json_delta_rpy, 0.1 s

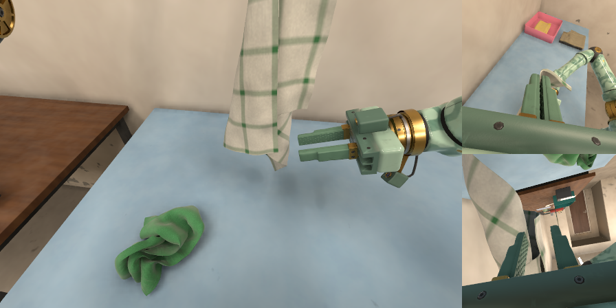R 448 -135 231, 19 91 -37, -98 20 0, 32. L 515 -52 613, 5 -91 -42, -100 -6 0, 2. Base. Head 0 45. Camera 195 0 466, 71 0 -71, 0 -100 0

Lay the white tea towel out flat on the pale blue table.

{"right": {"position": {"x": 0.3, "y": 1.0, "z": -0.8}}, "left": {"grip": 0.00}}
